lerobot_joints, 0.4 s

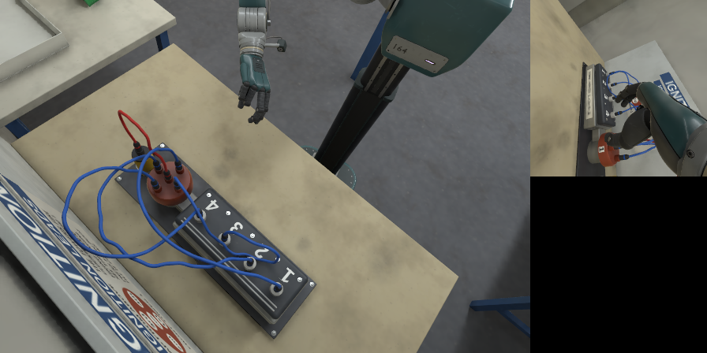R joints 51 113 -99 136 -105 -15 140, 336 -299 241, 57 -4 -82, 54 77 34, 62, tips 15 9 124, 24 86 125, 6 85 125, -10 40 66, -22 39 59. Torso joints 820. Base. Camera 806 -97 930, -42 -10 -90, -45 88 12
{"j1.pos": 50.5, "j2.pos": 113.1, "j3.pos": -98.9, "j4.pos": 136.3, "j5.pos": -105.3, "j6.pos": -14.9, "j7.pos": 139.5, "grip.pos": 64, "thumb_x.pos": 14.9, "thumb_y.pos": 8.7, "thumb_z.pos": 124.2, "index_x.pos": 24.0, "index_y.pos": 85.7, "index_z.pos": 124.9, "middle_x.pos": 6.3, "middle_y.pos": 85.0, "middle_z.pos": 124.9, "ring_x.pos": -9.8, "ring_y.pos": 39.6, "ring_z.pos": 65.5, "little_x.pos": -21.5, "little_y.pos": 39.5, "little_z.pos": 59.4, "t1.pos": 819.9, "forward.pos": 0.0, "left.pos": 0.0, "turn_left.pos": 0.0}

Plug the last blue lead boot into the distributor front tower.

{"done": true}
